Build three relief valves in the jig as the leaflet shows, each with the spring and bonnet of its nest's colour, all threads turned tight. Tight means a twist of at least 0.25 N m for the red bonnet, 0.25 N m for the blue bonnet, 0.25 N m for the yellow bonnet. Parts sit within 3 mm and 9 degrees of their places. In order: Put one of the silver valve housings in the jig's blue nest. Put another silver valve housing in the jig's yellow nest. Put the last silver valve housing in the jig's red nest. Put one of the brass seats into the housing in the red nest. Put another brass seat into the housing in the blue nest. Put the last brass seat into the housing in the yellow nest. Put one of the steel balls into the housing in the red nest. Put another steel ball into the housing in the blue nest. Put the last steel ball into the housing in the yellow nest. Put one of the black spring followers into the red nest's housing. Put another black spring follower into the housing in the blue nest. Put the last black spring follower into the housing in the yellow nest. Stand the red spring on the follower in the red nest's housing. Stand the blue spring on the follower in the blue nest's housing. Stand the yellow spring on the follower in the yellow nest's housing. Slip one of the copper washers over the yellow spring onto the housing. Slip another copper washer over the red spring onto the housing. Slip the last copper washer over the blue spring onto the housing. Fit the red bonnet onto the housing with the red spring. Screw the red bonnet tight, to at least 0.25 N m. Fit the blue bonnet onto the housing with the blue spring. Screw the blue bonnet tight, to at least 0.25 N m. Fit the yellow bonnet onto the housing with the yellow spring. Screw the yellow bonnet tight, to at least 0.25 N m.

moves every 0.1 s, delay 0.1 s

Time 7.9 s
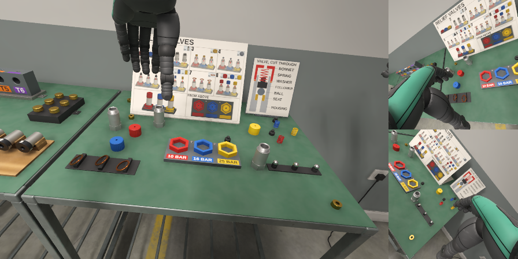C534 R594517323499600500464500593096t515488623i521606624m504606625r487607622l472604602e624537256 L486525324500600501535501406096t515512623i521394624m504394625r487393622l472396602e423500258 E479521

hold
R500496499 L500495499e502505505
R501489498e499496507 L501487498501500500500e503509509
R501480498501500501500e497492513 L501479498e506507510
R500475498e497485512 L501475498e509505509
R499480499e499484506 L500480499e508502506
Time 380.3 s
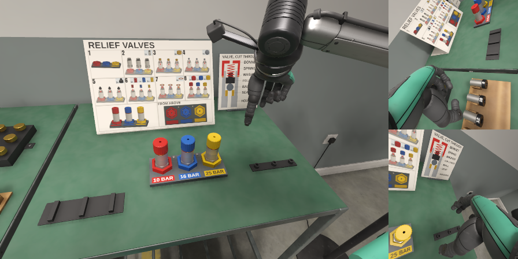C539 R539557343499600500551500586080t515499624i524594626m506594626r490540566l478539560e604522293 L372568300500600501439501421013t517473607i517433608m506457574r490459566l478460559e375529202 E478531

R505497500
hold
hold
hold
hold
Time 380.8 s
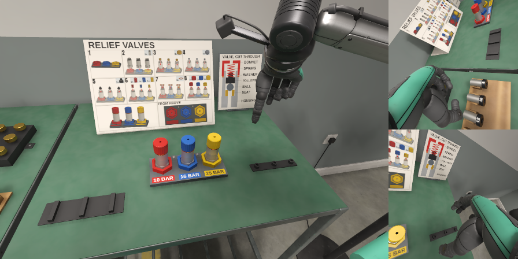C539 R541556343499600500551500586080t515499624i524594626m506594626r490540566l478540560e606523291 L372569300500600501439501421013t517473607i517433608m506457574r490459566l478460559e375529202 E478531

hold
hold
hold
hold
hold
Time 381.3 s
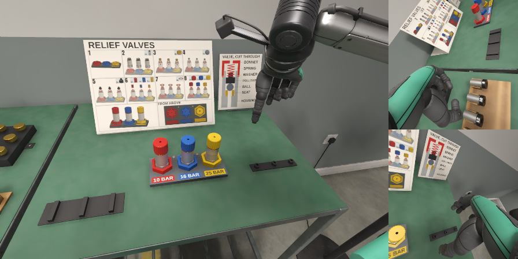C539 R541556343499600500551500586080t515499624i524594626m506594626r490540566l478540560e606523291 L372569300500600501439501421013t517473607i517433608m506457574r490459566l478460559e375529202 E478531

done
